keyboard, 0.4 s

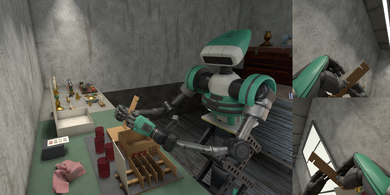R -112 384 953, 36 -2 -93, -78 -55 -29, 0, tips 15 37 125, 22 52 126, 4 52 124, -13 48 122, -28 49 109. L -67 359 880, -49 -1 87, 70 60 39, 15, tips 15 -32 124, 21 -62 126, 3 -62 125, -13 -62 122, -28 -65 109. Base. Camera 651, -1 29 96, 100 2 0

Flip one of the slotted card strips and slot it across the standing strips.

R> d8 f10 w15 i10 q8 j13 x1 L> d17 f26 s21 k12 q4 l11 middle 1 1 0
